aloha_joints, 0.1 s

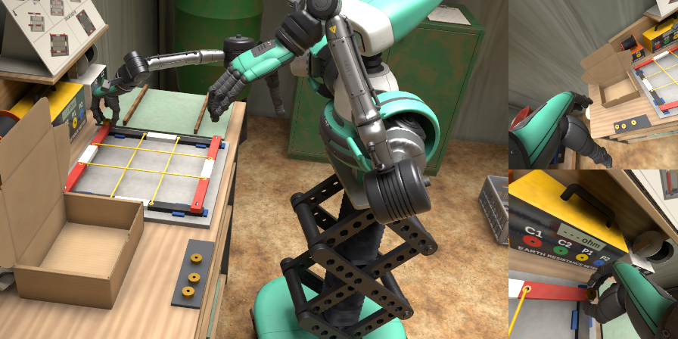R joints 89 34 -77 65 44 -81 71, 698 -279 919, 0 -1 -100, 77 -63 1, 30, tips 15 25 124, 24 70 126, 6 70 125, -10 41 62, -21 40 55. L joints 116 67 -48 104 88 -114 34, 413 323 1268, 0 0 -100, -100 0 0, 96, tips 15 12 123, 21 -106 124, 4 -106 125, -13 -107 122, -28 -104 102. Torso joints 221. Base. Camera 589 1151 1701, -20 -81 -55, -98 18 9
[2.022, 1.165, -0.841, 1.813, 1.533, -1.996, 0.593, 1.00, 0.015, 0.012, 0.123, 0.021, -0.106, 0.124, 0.004, -0.106, 0.125, -0.013, -0.107, 0.122, -0.028, -0.104, 0.102, 1.551, 0.590, -1.338, 1.135, 0.764, -1.413, 1.237, 0.31, 0.015, 0.025, 0.124, 0.024, 0.070, 0.126, 0.006, 0.070, 0.125, -0.010, 0.041, 0.062, -0.021, 0.040, 0.055, 0.221, 0.000, 0.000, 0.000]

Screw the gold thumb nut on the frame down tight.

[2.023, 1.164, -0.841, 1.812, 1.532, -1.996, 0.592, 1.00, 0.015, 0.012, 0.123, 0.021, -0.106, 0.124, 0.004, -0.106, 0.125, -0.013, -0.107, 0.122, -0.028, -0.104, 0.102, 1.514, 0.724, -1.289, 1.223, 0.944, -1.155, 0.754, 0.31, 0.015, 0.025, 0.124, 0.024, 0.070, 0.126, 0.006, 0.070, 0.125, -0.010, 0.040, 0.064, -0.022, 0.040, 0.058, 0.220, 0.000, 0.000, 0.000]
